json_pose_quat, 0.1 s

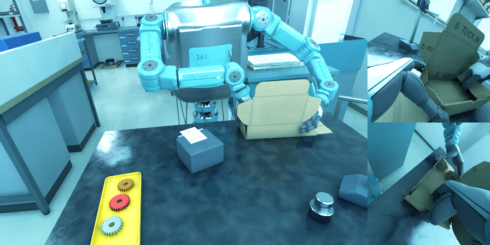R 414 63 34, -3 -24 -97, 13 96 -24, 17, tips 16 27 123, 16 72 124, 6 45 63. L 439 249 40, -9 -91 -41, -100 10 0, 96, tips 16 22 118, 21 -118 117, 5 -115 121. Base. Camera 1129 -250 477, -87 9 -48, 15 99 -8
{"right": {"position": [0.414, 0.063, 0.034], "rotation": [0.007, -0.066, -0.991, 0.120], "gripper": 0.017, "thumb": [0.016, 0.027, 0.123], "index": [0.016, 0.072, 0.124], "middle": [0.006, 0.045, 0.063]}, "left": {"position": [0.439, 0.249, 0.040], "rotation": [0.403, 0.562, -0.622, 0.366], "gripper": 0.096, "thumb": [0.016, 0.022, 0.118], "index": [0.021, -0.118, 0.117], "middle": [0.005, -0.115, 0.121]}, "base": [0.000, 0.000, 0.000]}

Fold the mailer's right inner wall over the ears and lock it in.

{"right": {"position": [0.413, 0.062, 0.040], "rotation": [0.003, -0.067, -0.997, 0.039], "gripper": 0.004, "thumb": [0.016, 0.032, 0.122], "index": [0.016, 0.065, 0.123]}, "left": {"thumb": [0.016, 0.019, 0.119], "index": [0.021, -0.116, 0.118], "middle": [0.004, -0.113, 0.121]}}
